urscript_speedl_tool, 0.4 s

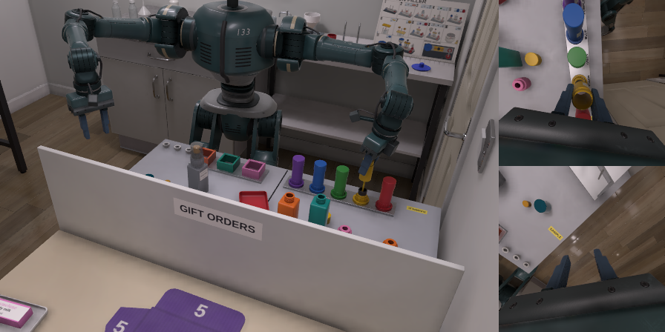R -414 625 1092, 0 100 0, -79 0 -61, 45. L 340 672 1011, -15 98 14, 65 -1 76, 31. Base. Camera 795, 1 56 83, 100 -3 0

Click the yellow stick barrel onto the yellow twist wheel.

speedl(in_tool([0.000, 0.000, 0.000, 0.00, 0.00, 0.00]), a=5) # right
rq_move(151) # right
speedl(in_tool([-0.009, 0.001, 0.039, 0.00, 0.00, 0.00]), a=5) # left
rq_move(207) # left
set_base([0.000, 0.000, 0.000])
